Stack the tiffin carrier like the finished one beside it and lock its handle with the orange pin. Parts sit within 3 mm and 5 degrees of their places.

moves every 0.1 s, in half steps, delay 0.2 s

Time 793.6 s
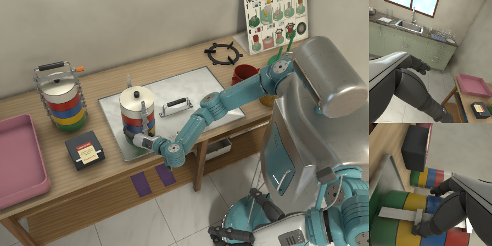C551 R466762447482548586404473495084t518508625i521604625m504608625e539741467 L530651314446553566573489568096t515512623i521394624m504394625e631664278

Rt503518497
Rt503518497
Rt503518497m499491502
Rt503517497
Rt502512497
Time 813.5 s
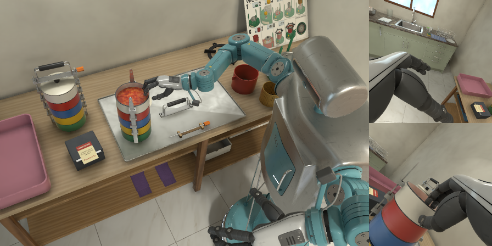C551 R476731470432574501426432501025t516529623i521567625m504570625e568716531 L530651314446553566573489568096t515512623i521394624m504394625e631664278

hold
Ri500502500
Rt501507500i500493500m500493500
Rt502519497i500485495m500492500
Rt504526492i500485495m500491500
Rt504526490i500485494m500492499
Rt505524488i500486493
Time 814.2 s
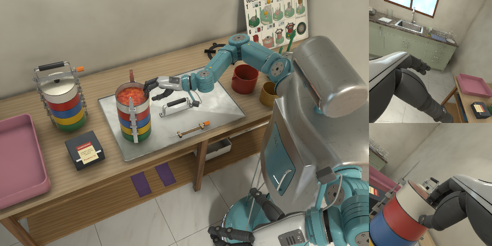C551 R476732470432574501426432501017t516532624i521562625m504565626e568716531 L530651314446553566573489568096t515512623i521394624m504394625e631664278

R500500500t504525485m500493499
Rt504526483m500490498
Rm501488496
Rt503522486i497487495m501487495
Rt502520487m501487494
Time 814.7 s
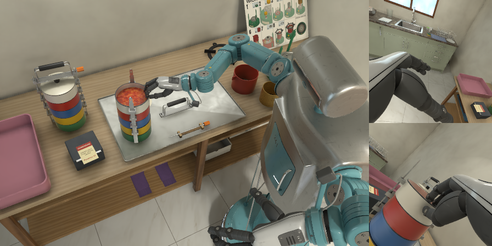C551 R475732471433574501426433501000t519547619i524560623m504561628e568716531 L530651314446553566573489568096t515512623i521394624m504394625e631664278

Rt502518489
hold
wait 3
R502496500
hold
hold
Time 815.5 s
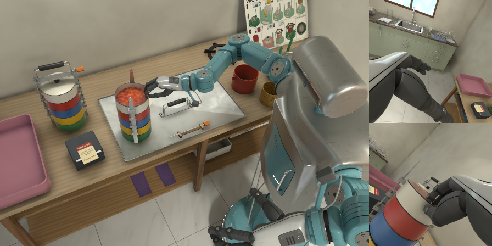C551 R475732470433574501426433501000t519549618i523561624m504561628e568716531 L530651314446553565573489568096t515512623i521394624m504394625e631664278

hold
R500488500500500500500
R500476500500498498500
R502472500502498498500
R502476500502498498500
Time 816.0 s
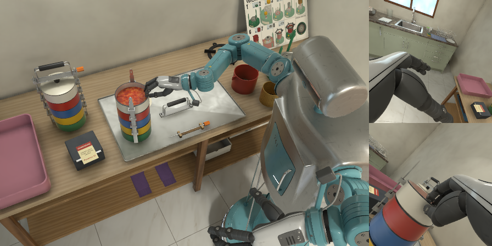C551 R476731470433575501425433500000t519549618i523561624m504561628e568716531 L530651314446553565573489568096t515512623i521394624m504394625e631664278

R502486500
hold
hold
R500478500498498506500
R500460500
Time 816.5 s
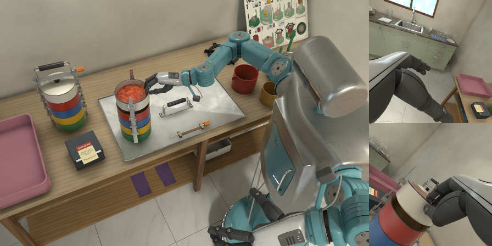C551 R476727471435576501424435499000t519549618i523561624m504561628e567713531 L530651314446553565573489568096t515512623i521394624m504394625e631664278

R502444500500500506500
R502438500500500504500
R500436498
R500436500
R502438500e486480495
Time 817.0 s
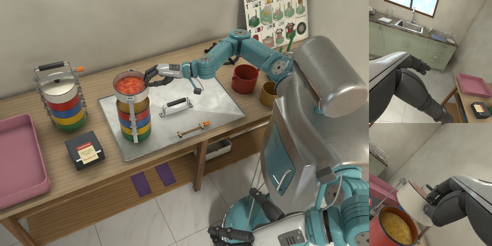C551 R476715470433574500426433499000t519549618i523561624m504560628e567711532 L530651314446553566573489568096t515512623i521394624m504394625e631664278

R502444500
R500458500
R500472500
R500484500
hold
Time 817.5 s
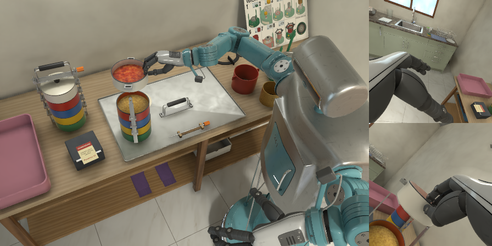C551 R476702470433574499426433499000t519549618i523561624m504560628e563707530 L530651314446553565573489568096t515512623i521394624m504394625e631664278

hold
hold
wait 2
R502500500
hold
hold
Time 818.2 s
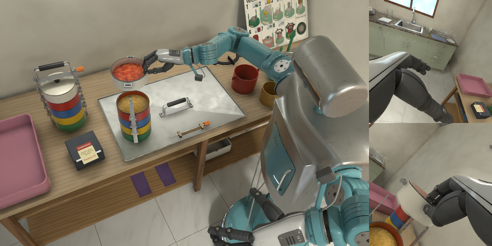C551 R476701470433574500426433499000t519549618i523561624m504560628e562707530 L530651314446553566573489568096t515512623i521394624m504394625e631664278

hold
R487490515500502502500
R468480532500504502500
R447474553500508502500
R436476566500510502500
R431490576500512502500
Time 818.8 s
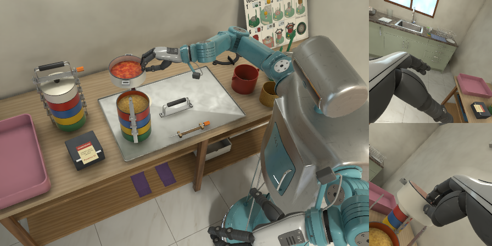C551 R473699474433574501426433499000t519549618i523561624m504560628e562706530 L530651314446553566573489568096t515512623i521394624m504394625e631664278

R433512578500512502500
R448542575500512502500
R472568570500512502500
R500586560500512502500e539500522
R523590551500512502500
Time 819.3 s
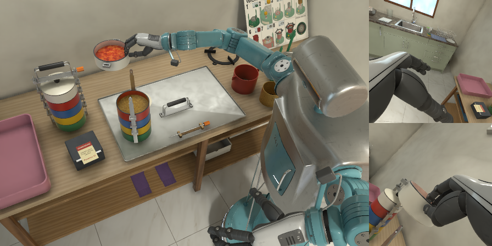C551 R456701494434575507426434507000t519549618i523561624m504559627e561707529 L530651314446553565573489568096t515512623i521394624m504394625e631664278

R543590543500510502500
R554586539500510502500
R562582536500510502500
R568578534500508502500
R574576532500508500500
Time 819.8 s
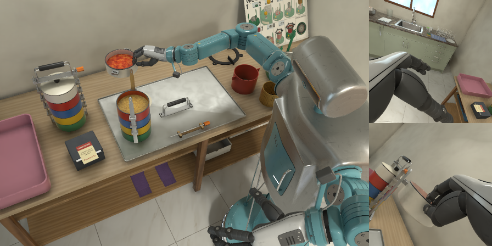C551 R463725508435574514427433515000t519549618i523561624m504559627e575705536 L530651314446553566573489568096t515512623i521394624m504394625e631664278

R578572531500508500500
R582568531500508502500
R584566529500508502500
R584564529500508502500
R586562527500508500500
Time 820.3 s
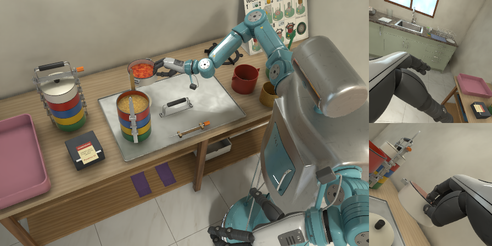C551 R483746516436574519428433520000t519549618i523561624m504559627e584692539 L530651314446553566573489568096t515512623i521394624m504394625e631664278

R584560527502508500500
R580558525502508502500
R565554520500508502500
R549546515
R531536508
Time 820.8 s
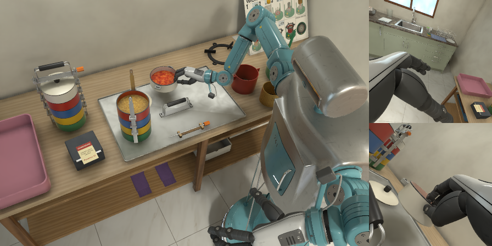C551 R506763524437574523430433524000t519549618i523561624m504559627e586688539 L530651314446553566573489568096t515512623i521394624m504394625e631664278

R516524503502502502500
R506512500
R502504500502502500500
hold
hold
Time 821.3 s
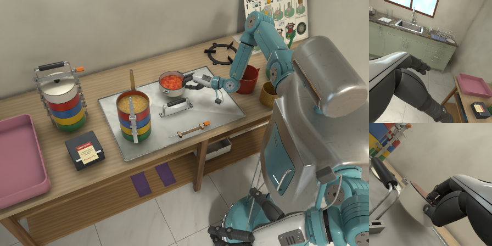C551 R513772526438574525431433526000t519549618i523561624m504559627e586694539 L530651314446553566573489568096t515512623i521394624m504394625e631664278

hold
hold
R500500502500494502500
R500506502500490500500
R500516502502490500500
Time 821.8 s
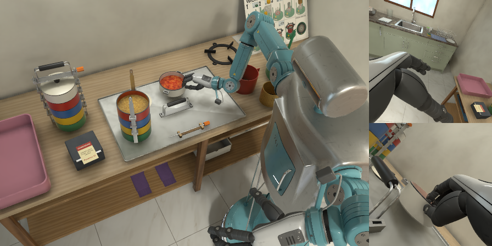C551 R513772526438575526430433526000t519549618i523561624m504559627e586694540 L530651314446553565573489568096t515512623i521394624m504394625e631664278

R500520502502492502500
R500520500
R500514500
R502506500
R502502500
